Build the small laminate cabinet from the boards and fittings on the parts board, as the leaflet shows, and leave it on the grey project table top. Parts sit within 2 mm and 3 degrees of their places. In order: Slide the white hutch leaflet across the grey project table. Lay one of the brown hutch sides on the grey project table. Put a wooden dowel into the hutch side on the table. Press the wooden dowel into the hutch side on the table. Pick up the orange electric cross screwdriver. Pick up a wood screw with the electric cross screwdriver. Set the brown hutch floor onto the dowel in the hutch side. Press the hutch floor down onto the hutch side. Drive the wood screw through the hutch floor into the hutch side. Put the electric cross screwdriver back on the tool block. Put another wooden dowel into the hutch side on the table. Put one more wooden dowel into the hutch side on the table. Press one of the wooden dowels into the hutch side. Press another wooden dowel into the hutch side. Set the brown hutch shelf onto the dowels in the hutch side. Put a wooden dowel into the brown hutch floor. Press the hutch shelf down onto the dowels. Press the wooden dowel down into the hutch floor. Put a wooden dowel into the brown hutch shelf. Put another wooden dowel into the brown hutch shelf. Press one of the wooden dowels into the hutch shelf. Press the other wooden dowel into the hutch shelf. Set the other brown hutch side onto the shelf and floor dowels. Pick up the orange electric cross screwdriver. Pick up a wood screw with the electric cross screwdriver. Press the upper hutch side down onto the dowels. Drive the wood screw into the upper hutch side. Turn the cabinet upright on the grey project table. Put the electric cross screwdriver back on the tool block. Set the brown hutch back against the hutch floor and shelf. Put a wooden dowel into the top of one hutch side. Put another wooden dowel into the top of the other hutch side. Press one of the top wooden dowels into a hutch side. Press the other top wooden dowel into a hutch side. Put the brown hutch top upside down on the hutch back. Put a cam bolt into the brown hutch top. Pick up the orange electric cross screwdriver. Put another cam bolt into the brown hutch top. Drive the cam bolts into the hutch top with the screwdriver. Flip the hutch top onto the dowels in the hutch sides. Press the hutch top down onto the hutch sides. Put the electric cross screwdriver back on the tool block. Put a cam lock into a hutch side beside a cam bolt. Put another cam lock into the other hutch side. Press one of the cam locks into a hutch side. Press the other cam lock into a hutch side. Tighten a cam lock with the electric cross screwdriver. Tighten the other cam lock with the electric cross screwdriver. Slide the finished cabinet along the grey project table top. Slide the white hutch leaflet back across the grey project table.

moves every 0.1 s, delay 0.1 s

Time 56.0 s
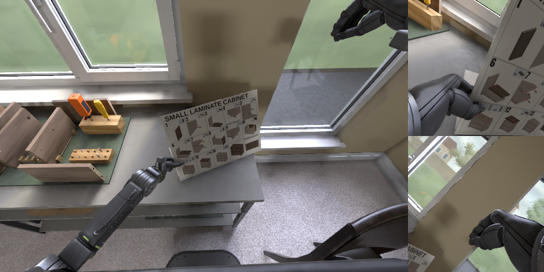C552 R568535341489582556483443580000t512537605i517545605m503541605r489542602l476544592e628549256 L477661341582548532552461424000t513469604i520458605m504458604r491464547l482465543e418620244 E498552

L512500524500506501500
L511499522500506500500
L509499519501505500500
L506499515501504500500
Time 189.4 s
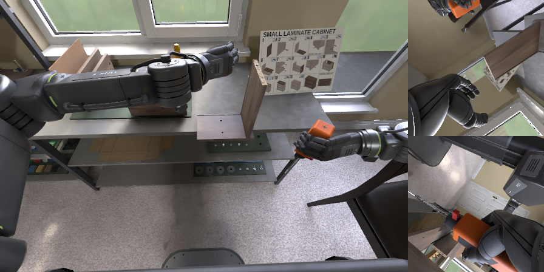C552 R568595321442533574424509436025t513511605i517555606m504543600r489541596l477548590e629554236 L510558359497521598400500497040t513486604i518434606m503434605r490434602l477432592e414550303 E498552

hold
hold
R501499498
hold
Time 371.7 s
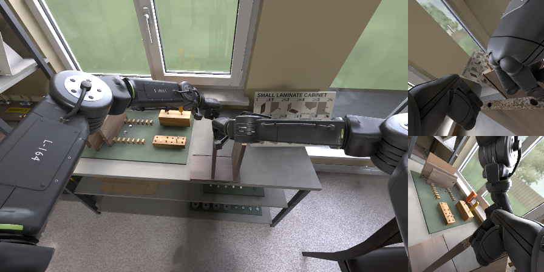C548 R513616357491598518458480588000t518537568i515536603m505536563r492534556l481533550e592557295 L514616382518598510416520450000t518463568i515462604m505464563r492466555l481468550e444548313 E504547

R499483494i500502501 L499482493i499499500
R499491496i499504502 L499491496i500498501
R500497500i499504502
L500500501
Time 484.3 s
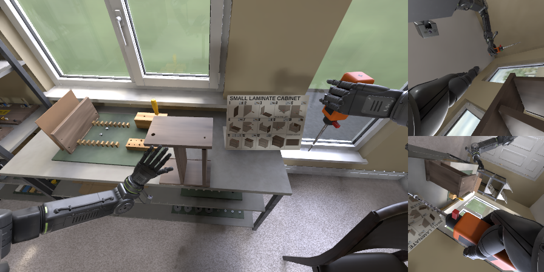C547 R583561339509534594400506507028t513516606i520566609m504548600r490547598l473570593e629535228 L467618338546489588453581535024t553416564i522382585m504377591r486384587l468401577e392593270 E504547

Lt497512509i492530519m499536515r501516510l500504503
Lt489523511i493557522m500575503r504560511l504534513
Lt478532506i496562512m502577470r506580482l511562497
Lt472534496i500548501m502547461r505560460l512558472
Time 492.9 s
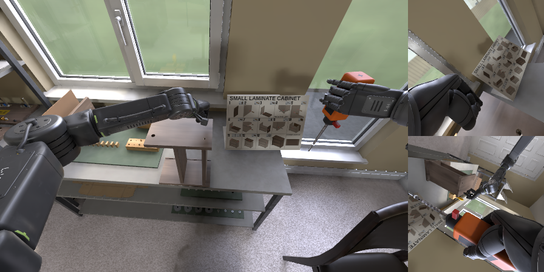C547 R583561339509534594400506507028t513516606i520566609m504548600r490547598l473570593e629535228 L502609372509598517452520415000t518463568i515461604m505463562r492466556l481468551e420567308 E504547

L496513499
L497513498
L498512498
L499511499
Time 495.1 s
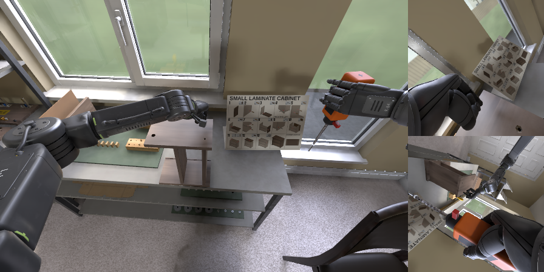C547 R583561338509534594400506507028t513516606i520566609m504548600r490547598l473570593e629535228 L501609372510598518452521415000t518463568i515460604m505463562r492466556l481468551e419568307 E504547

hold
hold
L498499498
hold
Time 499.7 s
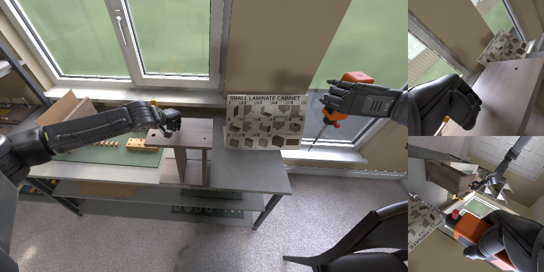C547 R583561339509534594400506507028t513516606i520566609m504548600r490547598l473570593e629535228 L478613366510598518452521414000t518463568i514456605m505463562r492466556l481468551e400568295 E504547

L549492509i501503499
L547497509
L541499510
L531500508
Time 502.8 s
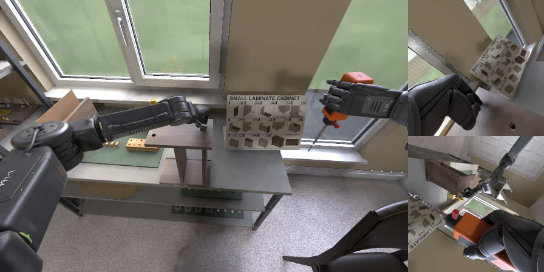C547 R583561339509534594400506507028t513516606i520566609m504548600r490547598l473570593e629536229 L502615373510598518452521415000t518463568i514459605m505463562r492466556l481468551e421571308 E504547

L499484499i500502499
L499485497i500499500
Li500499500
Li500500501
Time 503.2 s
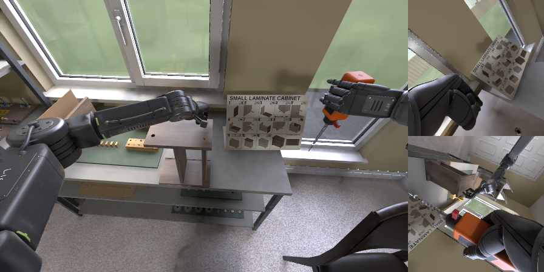C547 R583561338509534594400506507028t513516606i520566609m504548600r490547598l473570593e629535228 L502611372510598517452520415000t518463568i515460604m505463562r492466556l481468551e420568307 E504547

Li500502500
Li500501500
Li500499500
hold
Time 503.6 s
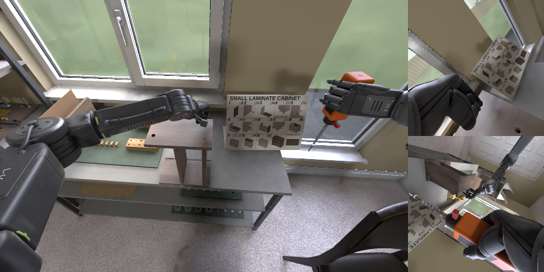C547 R583561339509534594400506507028t513516606i520566609m504548600r490547598l473570593e629535228 L502610372510598517452519415000t518463568i515461604m505463562r492466556l481468551e420568307 E504547

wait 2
L498499499i500499500
hold
Li500499500
Li499498501
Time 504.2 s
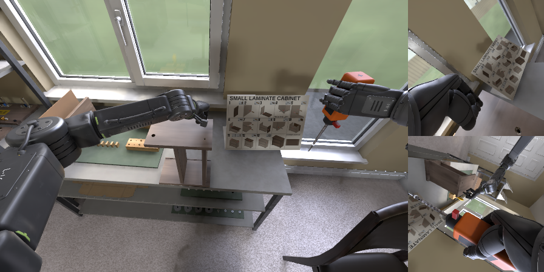C547 R583561339509534594400506507028t513516606i520566609m504548600r490547598l473570593e629535228 L502610372510598517451519415000t518463568i515462604m505463562r492466556l481468551e420568307 E504547

hold
Li500499501
Li500499501
hold
R499496500502501503500 L488497499
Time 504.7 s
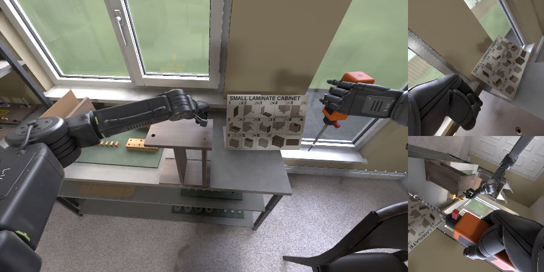C547 R583561339509534594400506507028t513516606i520566609m504548600r490547598l473570593e629535228 L502610372510598517451519415000t518463568i515460604m505463562r492466556l481468551e420568307 E504547

R500492505506502509500 L469492501
R499488510510504515500 L452488502
R498486513512505518500 L442485503e461487481
R497487514512505517500 L442485502e463487480
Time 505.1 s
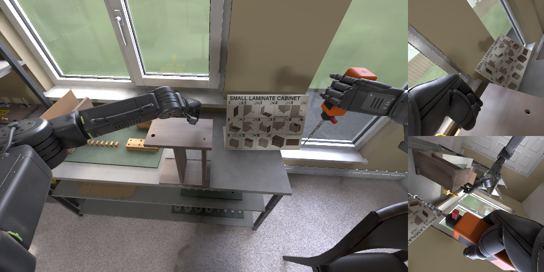C547 R583558341508528596401494510028t513516606i520566609m504548600r490547598l473570593e630540228 L492608373510598517451520415000t518463568i515461604m505463562r492466556l481468551e414567305 E504547

R498489513510505516500 L448486502e467486481
R498491513509505515500 L454488502
R495491512508504514500 L459489502e477492485
R491492512507503513500e499513517 L463490501e480495486
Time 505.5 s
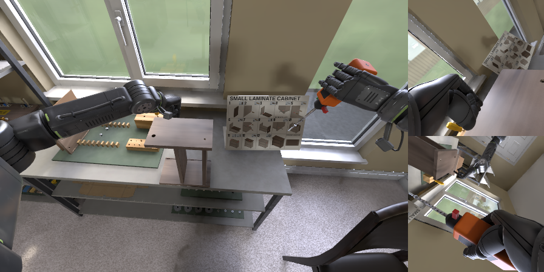C547 R582556347509518598404475514028t513516606i520566609m504548600r490547598l473570593e631553232 L475605374510598517451520415000t518463568i515461604m505463562r492466556l481468551e403564298 E504547

R489494513506504511500 L466492501e483497487
R489492514505504511500 L468491501
R480494520503505512500 L475493501
R469497527502505514500 L485496500
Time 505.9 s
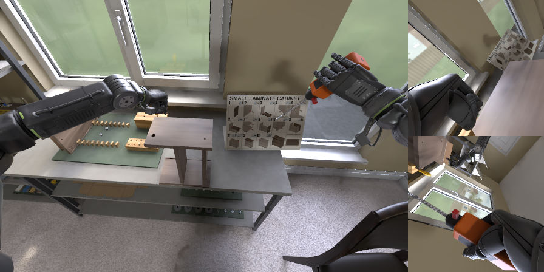C547 R579553352511513598409461516028t513516606i520566609m504548600r490547598l473570593e631556238 L464601375510598517451520415000t518463568i515461604m505463562r492466556l481468551e397560294 E504547

R455499531499504513500
R445502531497503510500
R438503526494500505500e478500560
R434504520493498500500e476491557
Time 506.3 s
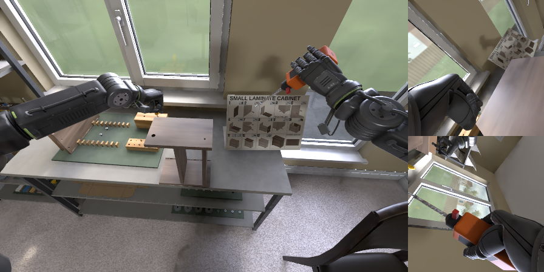C547 R565553362514516598416449520028t513516606i520566609m504548600r490547598l473570593e627560253 L462600375510598517451519415000t518463568i515461604m505463562r492466556l481468551e395560292 E504547

R432504512492496496500
R431504507492495492500
R431505502492494489500
R432506499492493486500
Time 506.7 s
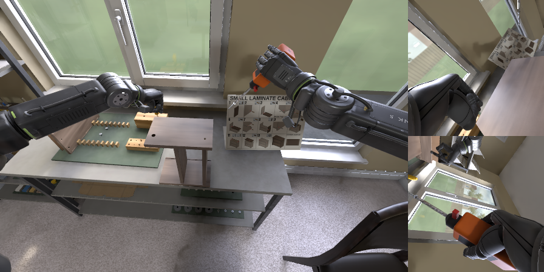C547 R543555367511524597413454521028t513516606i520566609m504548600r490547598l473570593e619556271 L462600375510598517452520415000t518463568i515461604m505463562r492466556l481468551e395559292 E504547

R434507494492493483500e466468539
R436508491492492481500e462462536
R441509487493492480500e461460531
R447509485494492479500
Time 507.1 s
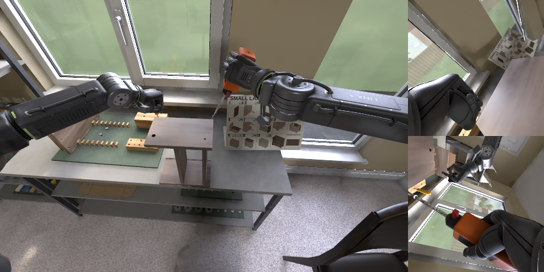C547 R522559366509530595405474517028t513516606i520566609m504548600r490547598l473570593e608547285 L462600375510598517452519415000t518463568i515461604m505463562r492466556l481468551e395559292 E504547

R456509485496493480500
R464508486496494482500
R474506488497495486500
R482504490498497489500
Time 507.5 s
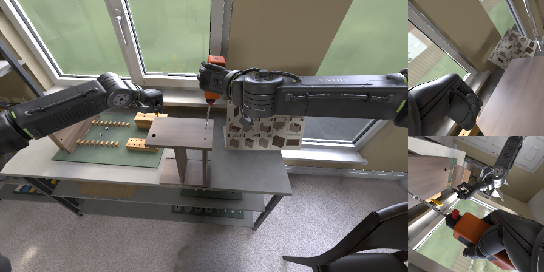C547 R507562362509533594401497510028t513516606i520566609m504548600r490547598l473570593e597535292 L462600375510598517452520415000t518463568i515461604m505463562r492466556l481468551e396559292 E504547

R489502493499498493500
R494501495
R498499497499499499500
hold
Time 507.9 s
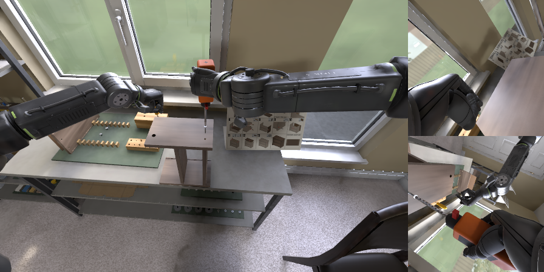C547 R503564360509533594400505508028t513516606i520566609m504548600r490547598l473570593e591531294 L462600375510598517452520415000t518463568i515461604m505463562r492466556l481468551e396559292 E504547

hold
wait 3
L502499498
R502499499 L503499498
hold
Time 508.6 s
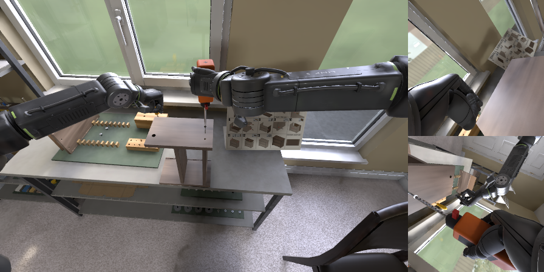C547 R503563360509534594400505507028t513516606i520566609m504548600r490547598l473570593e591530294 L462600375510598517452520415000t518463568i515461604m505463562r492466556l481468551e395559292 E504547

hold
hold
hold
R500502498
R500505499
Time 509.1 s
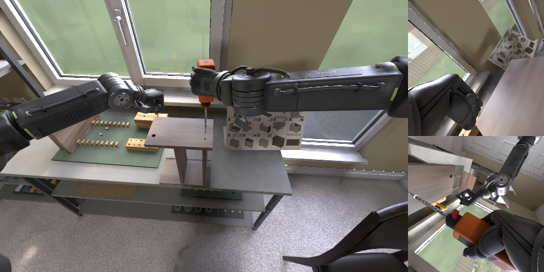C547 R503564361509534594400505507028t513516606i520566609m504548600r490547598l473570593e591530294 L463600375510598517452520415000t518463568i515461604m505463562r492466556l481468551e396560292 E504547

R500508500
R500509500500500499500
R500510500
R500509499
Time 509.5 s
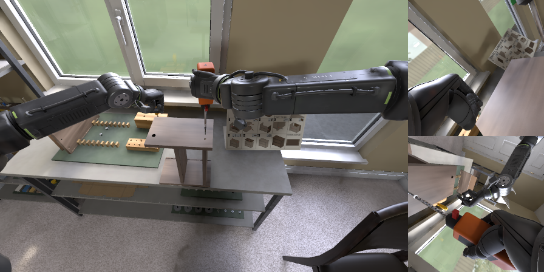C547 R503566361509534594400505507028t513516606i520566609m504548600r490547598l473570593e591532295 L463600375510598517452520415000t518463568i515461604m505463562r492466556l481468551e396560292 E504547

R500506499
hold
hold
hold
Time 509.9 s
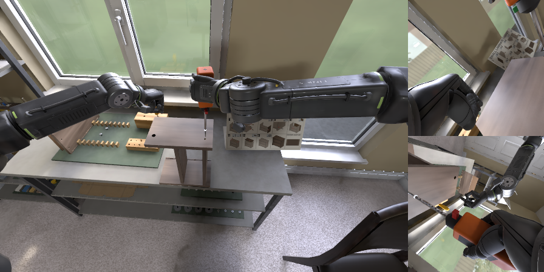C547 R503569361509534594400506507028t513516606i520566609m504548600r490547598l473570593e591534295 L463600375510598517452520415000t518463568i515461604m505463562r492466556l481468551e396560292 E504547

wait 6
R501501498
R501503498
R502505498499500501500
R502504498
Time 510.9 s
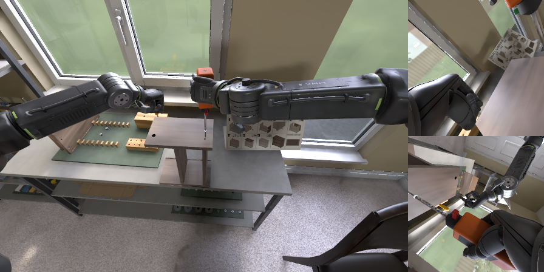C547 R503570361509534594400506507028t513516606i520566609m504548600r490547598l473570593e591535296 L463600375510598517452520415000t518463568i515461604m505463562r492466556l481468551e396560292 E504547

R501504498
R501503498
R501503498
R501503498
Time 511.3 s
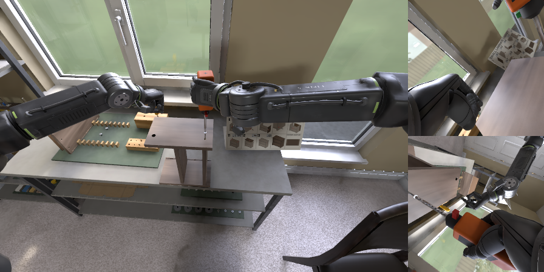C547 R503571361509534594400505507028t513516606i520566609m504548600r490547598l473570593e591536296 L463600375510598517452520415000t518463568i515461604m505463562r492466556l481468551e396560292 E504547

R501504498
R501504498
R501505498
R500505498
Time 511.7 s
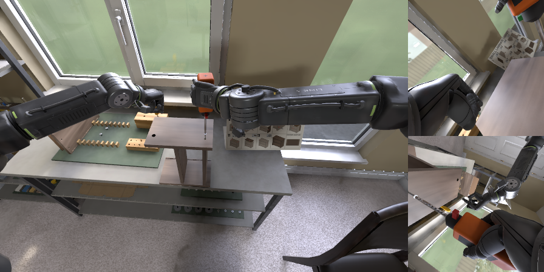C547 R503573361509534593400505507028t513516606i520566609m504548600r490547598l473570593e591538296 L463600375510598517452520415000t518463568i515461604m505463562r492466556l481468551e396560292 E504547

R500505498
R500505498
R501505498
R501504498
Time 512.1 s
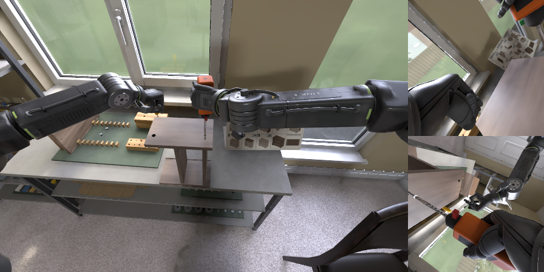C547 R503575361509535593400505507028t513516606i520566609m504548600r490547598l473570593e591539296 L463600375510598517452520415000t518463568i515461604m505463562r492466556l481468551e396560292 E504547

hold
hold
hold
hold
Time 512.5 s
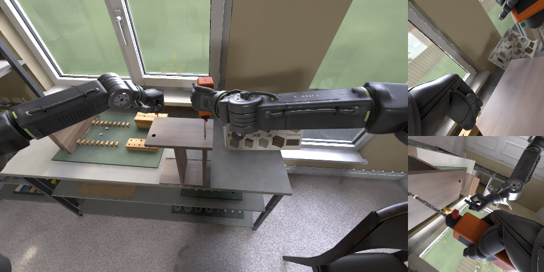C547 R503576361509534594400505507028t513516606i520566609m504548600r490547598l473570593e591540297 L463600375510598517452520415000t518463568i515461604m505463562r492466556l481468551e396560292 E504547

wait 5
R501501499
R501502499
R501503499
R501504499
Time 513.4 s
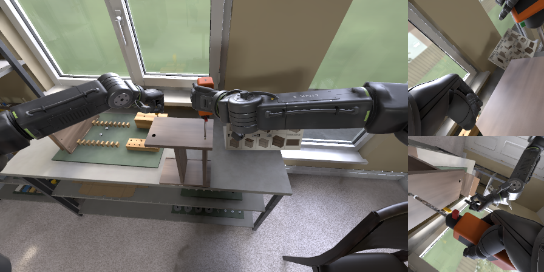C547 R503576361509535593400505507028t513516606i520566609m504548600r490547598l472570593e591540297 L463600375510598517452520415000t518463568i515461604m505463562r492466556l481468551e396560292 E504547

R501504499e498501501
Ri499485499e498501501
R501505499i499486499
hold
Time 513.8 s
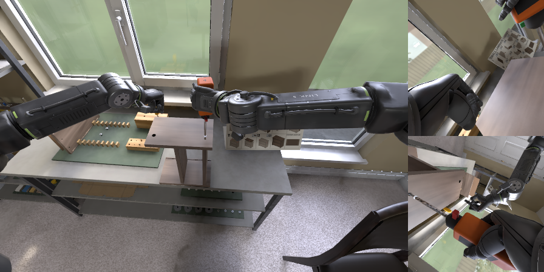C547 R503576362508534593400505507028t512516606i520566609m504548600r490547598l472570593e591540297 L463600375510598517452520415000t518463568i515461604m505463562r492466556l481468551e396560293 E504547

R501505499i499485499
hold
R501505499i500484499
R501506499
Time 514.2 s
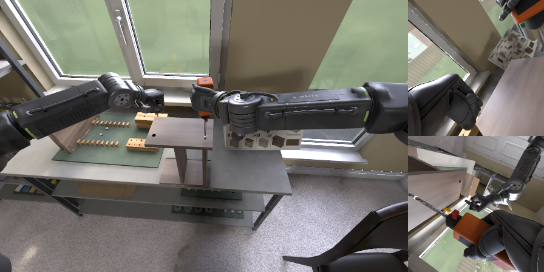C547 R503576362508534594400505507028t512516606i519566609m504548600r490547598l472570593e591540297 L463600375510598517452520415000t518463568i515461604m505463562r492466556l481468551e396560293 E504547

hold
hold
R502506500
R502506500
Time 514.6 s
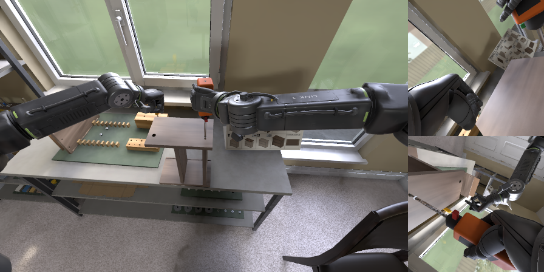C547 R503577362508534594400505507028t512516606i520566609m504548600r490547598l472570593e591541297 L463600375510598517452520415000t518463568i515461604m505463562r492466556l481468551e396560293 E504547

hold
R501507499
hold
R501507499
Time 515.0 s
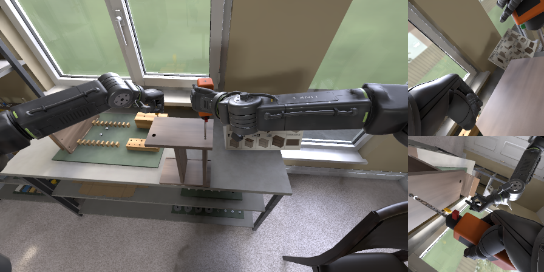C547 R503577362508534594400505507028t512516606i520566609m504548600r490547598l472570593e591541297 L463600375510598517452520415000t518463568i515461604m505463562r492466556l481468551e396560293 E504547

hold
R502507500
R502507500
hold
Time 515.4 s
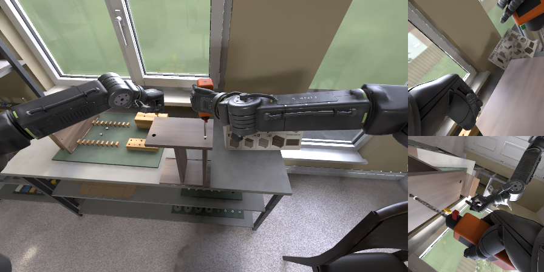C547 R503577362508534594400505507028t512516606i520566609m504548600r490547598l472570593e591541298 L463600375510598517452520415000t518463568i515461604m505463562r492466556l481468551e396560293 E504547

R501508499
hold
hold
R502508500
